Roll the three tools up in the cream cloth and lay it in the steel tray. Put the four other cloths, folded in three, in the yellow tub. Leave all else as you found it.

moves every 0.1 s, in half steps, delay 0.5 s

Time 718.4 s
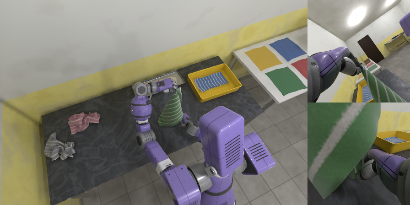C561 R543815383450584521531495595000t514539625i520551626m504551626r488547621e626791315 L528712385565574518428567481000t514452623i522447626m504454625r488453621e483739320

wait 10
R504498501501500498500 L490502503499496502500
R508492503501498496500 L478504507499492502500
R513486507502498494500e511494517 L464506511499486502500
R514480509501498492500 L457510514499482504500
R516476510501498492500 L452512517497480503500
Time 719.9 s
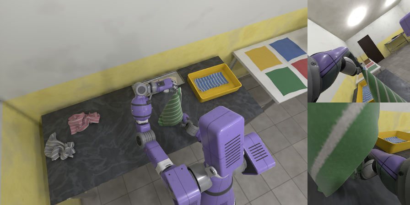C561 R543815383450584521531495595000t514539625i520551626m504551626r488547621e626791315 L528712385565574518428567481000t514452623i522447626m504454625r488453621e483739320

R517472512503496492500 L446512519499478504500e473496480
R515472512503496491500 L446514519499478504500
R513470511501496490500 L446514519499478504500
R511468510501496490500 L444518520497476503500
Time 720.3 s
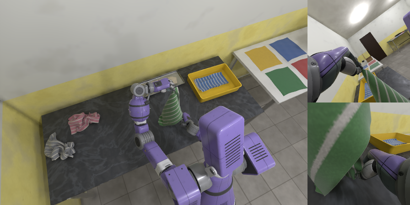C561 R545812384453586521529492595000t514539625i520551626m504551626r488547621e628790318 L521714388562576523429566474000t514452623i522447626m504454625r488453621e480740318

R509466512503498491500 L446518519498476506500
R505462510506498489500 L446520521498476506500
R503460510506498489500 L446520519499478504500
R500458511507498487500e487488531 L446522519497478503500
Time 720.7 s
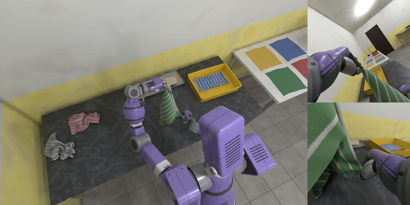C561 R549806386458588521526489596000t514539625i520551626m504551626r488547621e630788322 L510716392555577531433563462000t514452623i522447626m504454625r488453621e475739314

R499456510507498486500e483486534 L448522522497478503500
R498454512507498486500 L447524524497476503500
R497452514507498486500 L446526521497476503500
R497450514507498486500 L448528520497478503500
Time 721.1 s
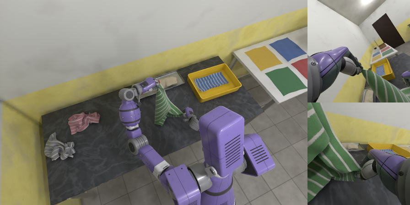C561 R551799388464590524523484596000t514539625i520551626m504551626r488547621e628786326 L498721397547579538438561450000t514452623i522447626m504454625r488453621e472740311

R495446513507498487500 L448528522497478503500
R495446513507498487500 L448528522497476503500
R495446513507498486500e476474538 L450528522499476504500
R493446513507498486500e475472540 L450528522499476504500
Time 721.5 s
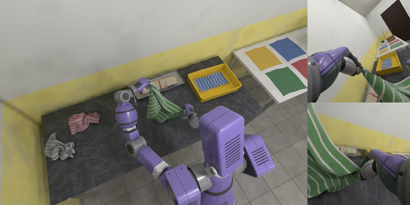C561 R551789391473592528520477595000t514539625i520551626m504551626r488547621e624783333 L486726402539581543447558439000t514452623i522447626m504454625r488453621e470740309

R493446513507498486500e475472536 L450528522497476503500
R492448510508498488500e474474531 L450528520497476503500
R491446507510498489500e472472530 L452526521497478501500
R487446506510500489500e468472529 L452530521497478501500
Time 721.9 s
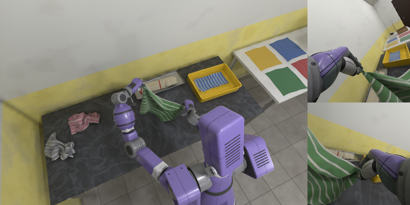C561 R550777394482593533516470594000t514539625i520551626m504551626r488547621e619779341 L475732406530583547456556429000t514452623i522447626m504454625r488453621e469740308

R483444505510500489500e466468528 L453528524497476501500
R480446503510498489500 L454528522497476503500
R478444503510498489500 L454530522495478502500
R478448501510500491500 L459528519497480501500
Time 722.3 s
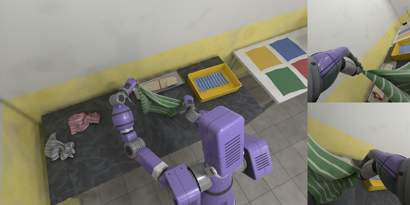C561 R549766396491592538511463592000t514539625i520551626m504551626r488547621e613773348 L464738411520585549468553422000t514452623i522447626m504454625r488453621e468740307

R482456502507500492500e464480511 L466522518499482502500
R487466502506500494500e468492501 L472518513497484501500
R490476499504500495500e474498495 L481510510497490501500
Re487500495 L492506506500494500500
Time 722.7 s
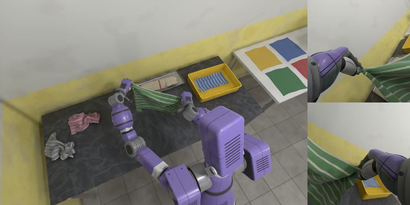C561 R545754397498589545507455589000t514539625i520551626m504551626r488547621e606766354 L453745416511586549481551416000t514452623i522447626m504454625r488453621e469738309

R498496499
hold
hold
hold
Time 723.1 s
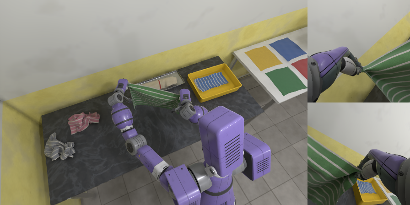C561 R542746398503587549505451587000t514539625i520551626m504551625r488547621e599763355 L447749419506587549490549414000t514452623i522447626m504454625r488453621e471737311

hold
hold
hold
hold
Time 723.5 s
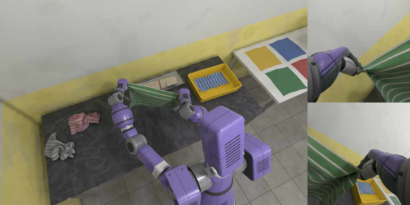C561 R542746398503587549505451587000t514539625i520551626m504551625r488547621e598763354 L447749419505587550491550414000t514452623i522447626m504454625r488453621e471737311

hold
hold
hold
hold
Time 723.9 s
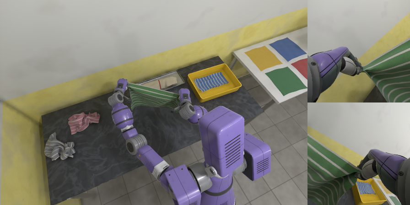C561 R542746398503587549505451587000t514539625i520551626m504551625r488547621e598763354 L447749419505587550491550414000t514452623i522447626m504454625r488453621e471737311

hold
hold
hold
hold
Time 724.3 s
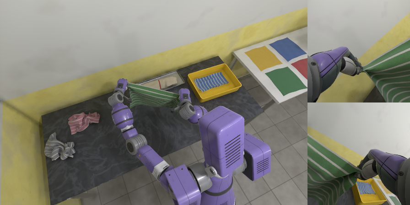C561 R542746398503587549505451587000t514539625i520551626m504551625r488547621e598763354 L447749419505587550491550414000t514452623i522447626m504454625r488453621e471737311

hold
hold
hold
hold
